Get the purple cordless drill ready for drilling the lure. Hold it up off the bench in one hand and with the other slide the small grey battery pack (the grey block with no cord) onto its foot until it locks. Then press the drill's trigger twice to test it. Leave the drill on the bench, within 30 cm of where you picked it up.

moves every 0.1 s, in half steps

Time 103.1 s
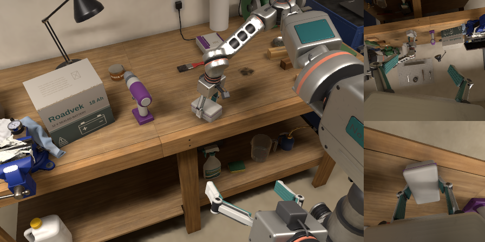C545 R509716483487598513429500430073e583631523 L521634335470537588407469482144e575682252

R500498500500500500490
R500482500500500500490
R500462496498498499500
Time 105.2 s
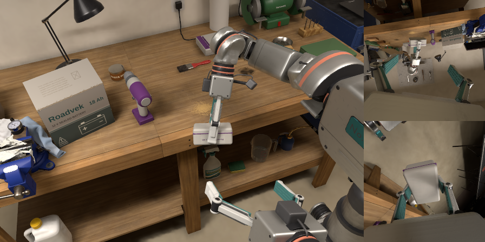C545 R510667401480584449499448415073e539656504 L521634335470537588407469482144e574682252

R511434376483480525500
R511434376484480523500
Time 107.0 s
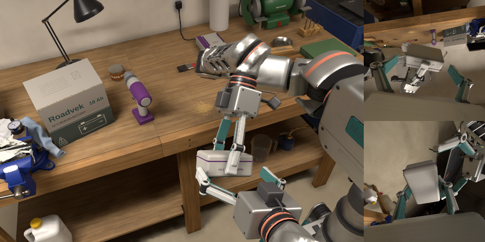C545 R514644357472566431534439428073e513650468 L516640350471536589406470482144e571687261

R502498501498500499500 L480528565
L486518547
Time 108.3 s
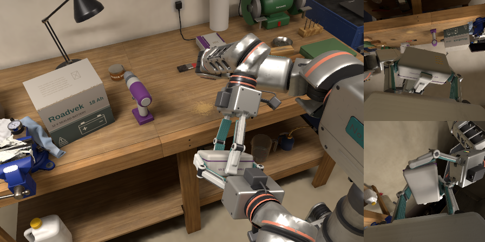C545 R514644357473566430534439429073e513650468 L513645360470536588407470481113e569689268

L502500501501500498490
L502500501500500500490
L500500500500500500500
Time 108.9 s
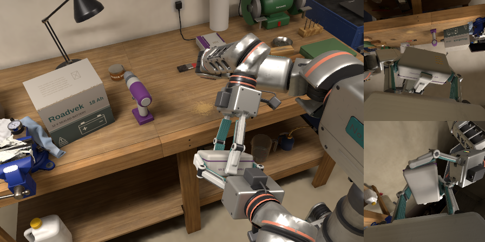C545 R514644357473566430534439429073e513650468 L513645360470536589407470481113e569689268

hold
R500500500500500500526
R502498501
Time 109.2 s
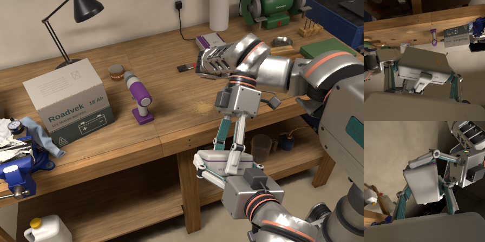C545 R514644357473566430534439429075e513650468 L513645360471536589407470481113e569689268

R501498503
R502496504
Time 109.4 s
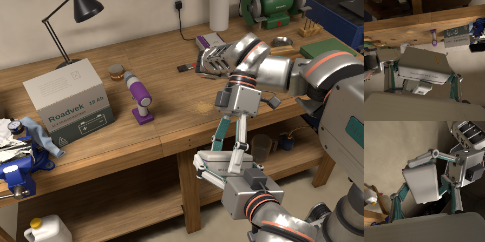C545 R514643357473566430534439429099e513650468 L513645360471536589406470481113e569689268

R506490513
R511478525
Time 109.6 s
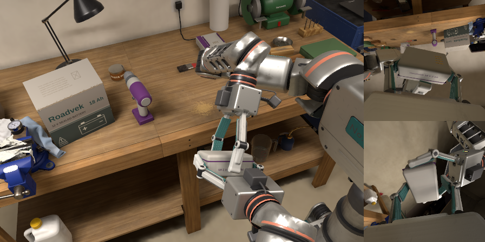C545 R514643357473566430534439429100e513650468 L513645360471536589406470481113e569689268

R517458550504506498500
R520442572509516496500
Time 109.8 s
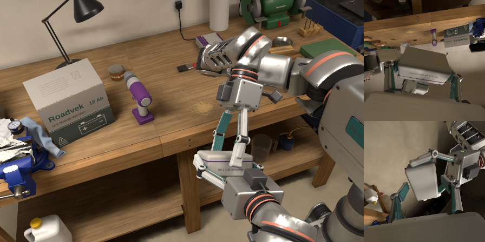C545 R515640361472567431533439428100e514648470 L513645360471536589406470481113e569689268

R505450582520536491500
R483474583528556484500 L504496498
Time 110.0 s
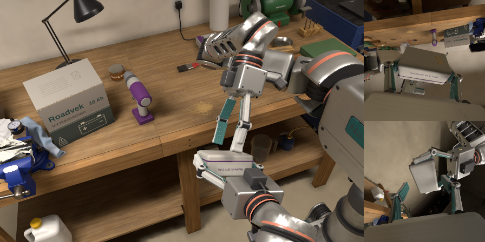C545 R516635368468570436526441423100e516641473 L513645360471536589406470481113e569689268

R455502583535568481500 L507492485498500503500
R435518589537574480500e522412506 L509490470497504510500
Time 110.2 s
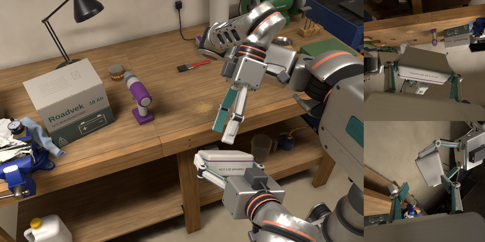C545 R513634375462577450507448415099e517632474 L513645359470536588407470481113e569689268

R424528599536570482500e525432513 L506496466491510530500
R420532606533568485500e527448521 L502508473484518551500
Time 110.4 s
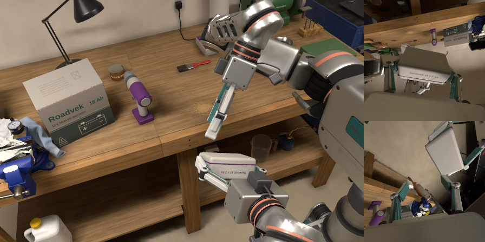C545 R507636383457584467486458410099e519625475 L514644356470536589408464484113e570689265

R416534608529562487500e533456534 L490528489479522567500
R415532610525556489500e538460541 L483544509476524572500
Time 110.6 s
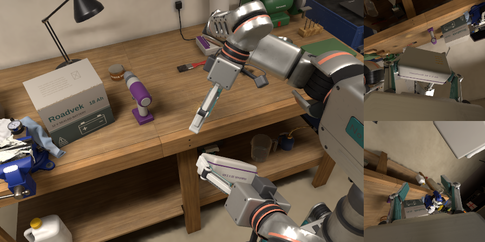C545 R500639392456588483467467412100e522622477 L514645355469535588416446492113e572689262

R416530613520548491500e542464546 L477558523475524573500
R418528614517544494500 L475564534475524573500
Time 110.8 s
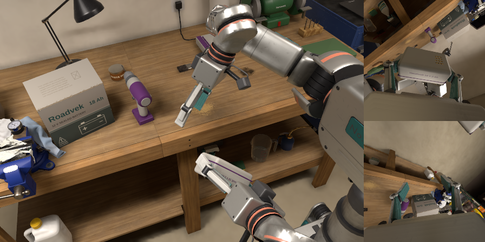C545 R493642401458591495453474416099e526619481 L512650356468535588429429502113e573692262

R420526615515538495500 L472570539474522575500
R422526614512534496500e534492541 L472574544474522575500
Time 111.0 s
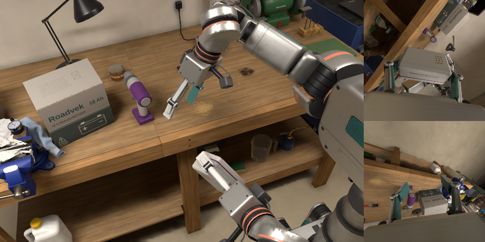C545 R486644411459591504443478421100e529617485 L509656360466534588447416512113e575694262

R424526615509532496500 L472576546474522575500
R426524616507528497500 L476576548472522574500
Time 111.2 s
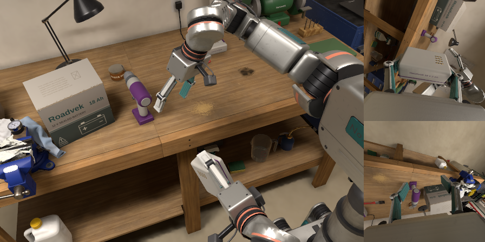C545 R480646421462592510435481426100e531617488 L507663364465533587468408522113e576697263

R426522616505526499500 L477578549472522574500
R426522616504524498500 L477580549472520574500
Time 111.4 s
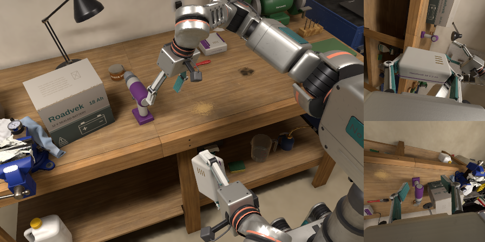C545 R473648431464592515429483432100e534618492 L505670368463532587491405531113e577699264

R427522617504522498500 L477582549470520573500
R429522618501520498500 L480582549470520573500
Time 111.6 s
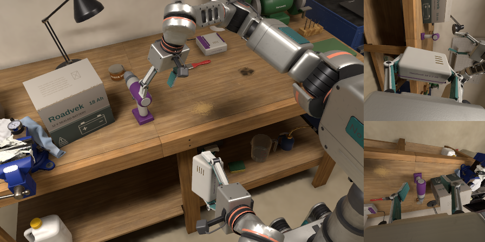C545 R467650441466592518424484437099e535620494 L503677372462531587514409539113e579701265

R431522619501518498500 L482582550467522574500e508524519
R431524619499518497500 L485584549467522574500e508522519
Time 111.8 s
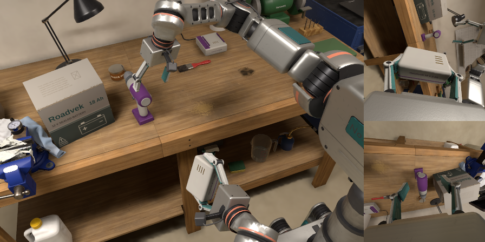C545 R461652451468593519420485441100e536621496 L501684377460530587536418545113e579703266

R432526618498516499500 L485586549467522574500
R433528616497516498500 L487586548469522572500
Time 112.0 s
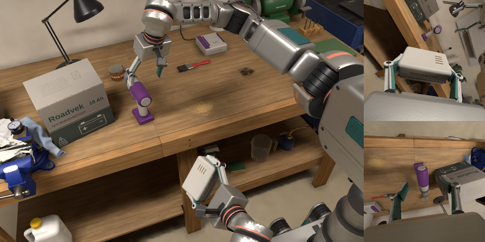C545 R455654462470593520417486446099e537623497 L500691381459530586555433549113e580705268

R439534610497514498500 L490588548467522571500
R442538601497514498500 L490590548465522570500
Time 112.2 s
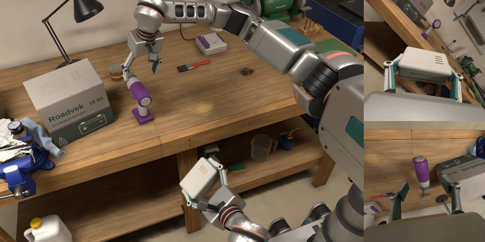C545 R450657471472594520415486450100e536625498 L499699385459529586571451551113e580706269

R456540574498512499500 L488594547466522568500
R470534547498508499500 L488592547469522563500
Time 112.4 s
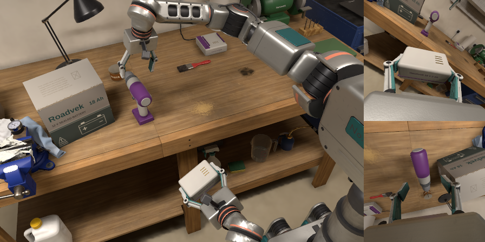C545 R445660479474594520413486454100e536626497 L498707389458529586583473549113e580706271

R485522521 L492578537476516548500
L492554525483510532500
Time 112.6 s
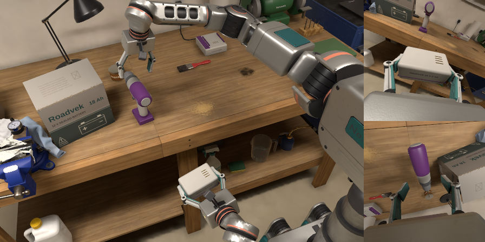C545 R444663482475595520412486455100e535627497 L497715393458529586589491546113e579707274

L495528513491506515500
L499510506
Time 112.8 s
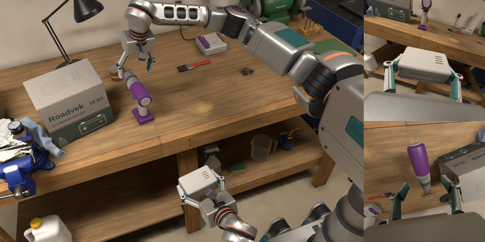C545 R444663482475595520412486455100e535628497 L496718395458529586590498544113e579707275

hold
L501500498500500500500
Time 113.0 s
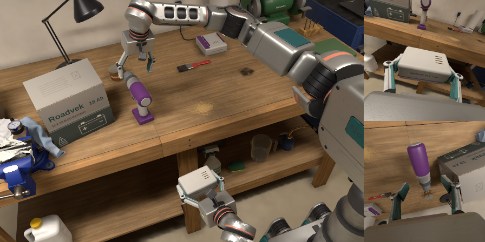C545 R443663482475595520412486455099e535628497 L496719395459530586590499543113e578706275

hold
R500504500
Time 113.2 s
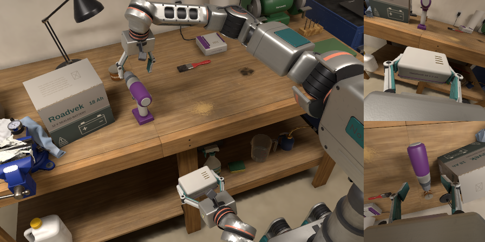C545 R444663482475595520412486455099e535628497 L496719395459530586590499544113e578707275

R494526506 L500498500
R489554514
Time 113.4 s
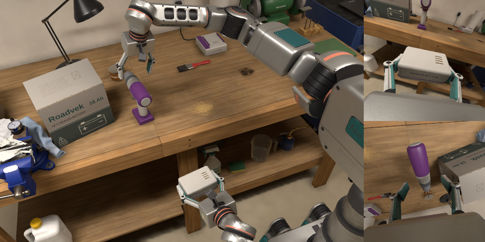C545 R443665482475595520412486455099e535628498 L496719395459530586590499544113e578707275

R484582523
R481592528
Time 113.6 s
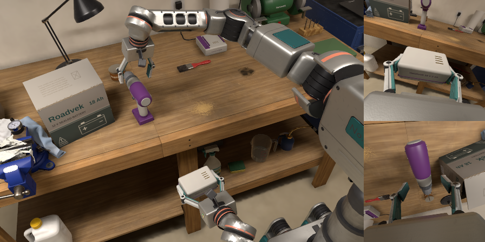C545 R442672484475595521412486455099e535631498 L496719395458530586590499544113e578707275

R481588524
R483572518
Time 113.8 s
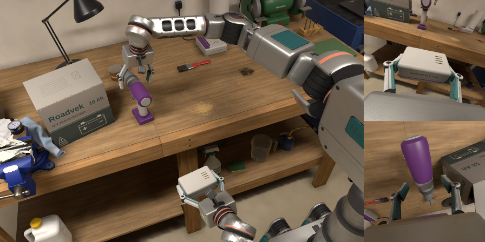C545 R440680487475595521412486455100e535634499 L496719395459530586590499544113e578707275

R487552511
R491534507
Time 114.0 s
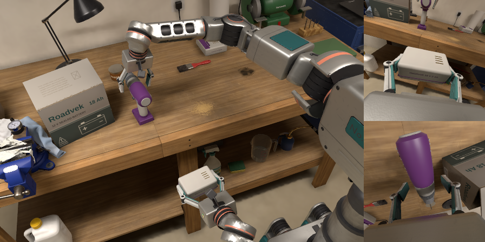C545 R439685487475595520412486455100e535636499 L496719395459530586590499544113e578707275

R495518504
hold
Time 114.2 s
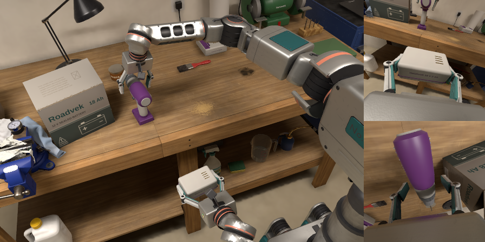C545 R438686488475595520412486455100e535637499 L496719395459530586590499544113e578707275

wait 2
R500498500500500500460
R500498500500500500460
R500500500500500500460
hold
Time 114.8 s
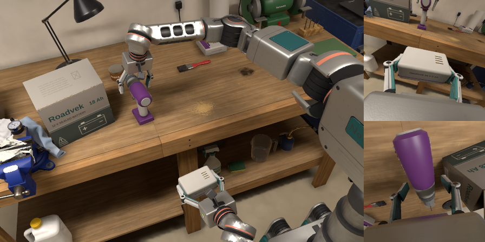C545 R438686488475595520412486455100e535637499 L496719395459530586590499544113e578707275

hold
hold
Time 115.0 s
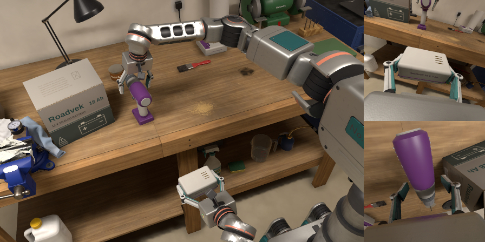C545 R438686488475595520412486455099e535637499 L496719395459530586590499544113e578707275

R501498498500500500460
R501498498500500500460
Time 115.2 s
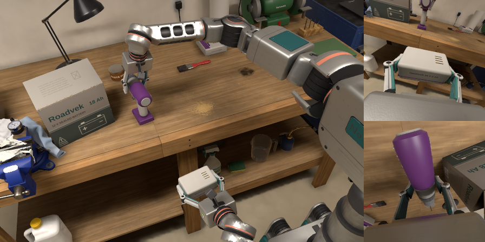C545 R438686488475595520412486455057e535637499 L496719395459530586590499544113e578707275

R500498500500500500460
R500500500500500500490
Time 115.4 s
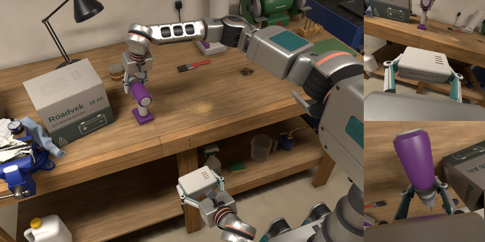C545 R438686488475595520412486455055e535637499 L496719395459530586590499544113e578707275

R500494500500500500490
R500484500500500500490
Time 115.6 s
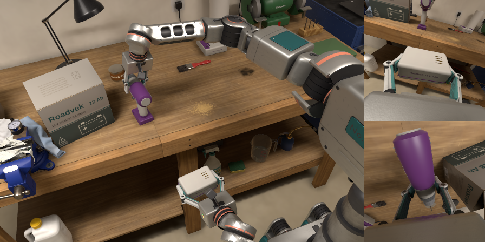C545 R438686488475595520412486455055e535637499 L496719395459530586590499544113e578707275

R502466497500498500500
R507438492500492500500
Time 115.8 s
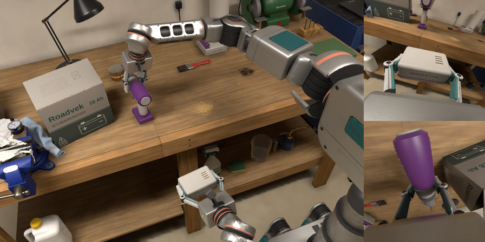C545 R438684488475595520412487454055e535637499 L496719395459530586590499544113e578707275

R523418474499480502500
R542406453499468502500
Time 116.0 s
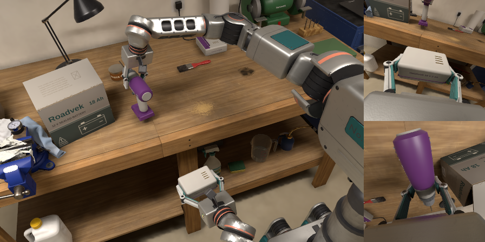C545 R439679487474595519414486451055e535635499 L496719395459530586590499544113e578707275

R561414434500460500500
R572426419500458500500
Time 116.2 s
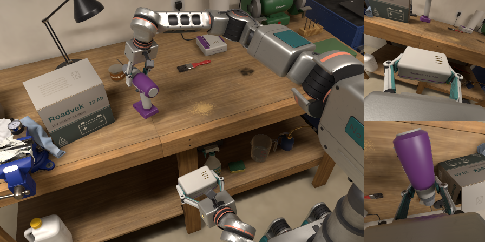C545 R445671480471594516422486439055e538633502 L496719395459530586590499544113e578707275

R579442410500456500500
R582452407498456499500
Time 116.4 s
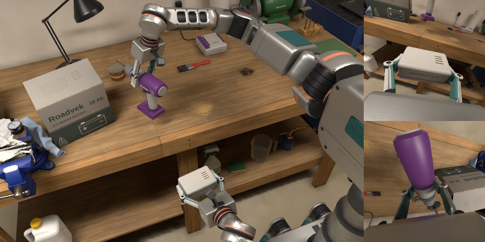C545 R450667475469594513429486431055e541632504 L496719395459530586590499544113e578707275

R583462405498454499500
R584468403499454497500
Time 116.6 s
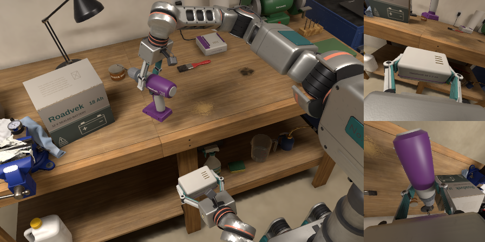C545 R458664465467594508441486420055e543632506 L496719395459530586590499544113e578707275

R583476400498454499500
R582482398499452497500
